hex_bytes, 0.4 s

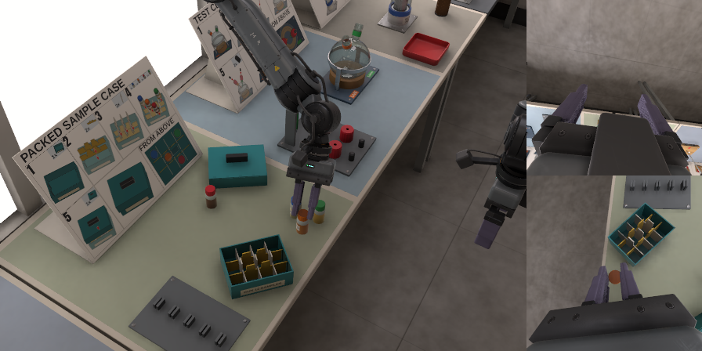R 89 983 823, -16 84 -52, -96 0 29, 23. L 429 851 687, -1 100 0, -54 -1 -84, 94. Base. Camera 1112, 0 73 69, 100 0 0

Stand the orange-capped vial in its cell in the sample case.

B3BA718B372F80593FDB3800800800800800800000800800800
